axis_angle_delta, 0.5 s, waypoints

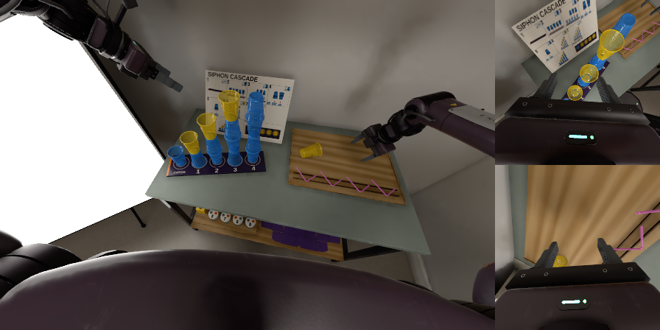R 620 -430 870, 25 11 -96, -89 -38 -27, 77. L 573 267 1168, 43 -45 -78, -75 -66 -3, 77. Base. Camera 129 8 1419, 56 5 -83, 9 -100 0

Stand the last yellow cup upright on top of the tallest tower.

right position: -0.1 0.0 0.0
left position: -0.1 0.0 0.0; rotation: 1.00 -0.01 -0.01 0.1
base: -2.9 1.9 10.4
